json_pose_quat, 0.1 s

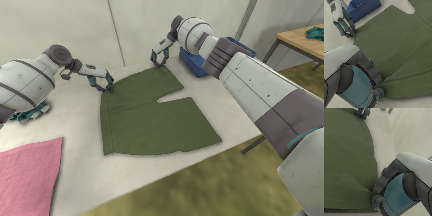R 969 -289 19, 0 0 -100, 25 97 0, 4, tips 23 51 149, 30 73 152, 6 78 152. L 846 92 19, 0 -1 -100, -20 98 -1, 7, tips 23 -49 149, 29 -75 152, 6 -78 152. Base. Head -20 52. Camera 220 -25 536, 58 -21 -78, -34 -94 0
{"right": {"position": [0.969, -0.289, 0.019], "rotation": [0.001, 0.124, 0.992, 0.000], "gripper": 0.004, "thumb": [0.023, 0.051, 0.149], "index": [0.030, 0.073, 0.152], "middle": [0.006, 0.078, 0.152]}, "left": {"position": [0.846, 0.092, 0.019], "rotation": [0.001, -0.099, 0.995, -0.003], "gripper": 0.007, "thumb": [0.023, -0.049, 0.149], "index": [0.029, -0.075, 0.152], "middle": [0.006, -0.078, 0.152]}, "base": [0.000, 0.000, 0.000], "head": [-0.350, 0.901]}

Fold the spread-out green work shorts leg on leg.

{"right": {"position": [0.970, -0.288, 0.015], "rotation": [0.000, 0.124, 0.992, -0.002], "gripper": 0.003, "thumb": [0.023, 0.050, 0.149], "index": [0.030, 0.071, 0.153], "middle": [0.006, 0.076, 0.153]}, "left": {"position": [0.847, 0.091, 0.015], "rotation": [-0.003, -0.099, 0.995, -0.001], "gripper": 0.005, "thumb": [0.023, -0.049, 0.150], "index": [0.030, -0.073, 0.152], "middle": [0.006, -0.076, 0.153]}}
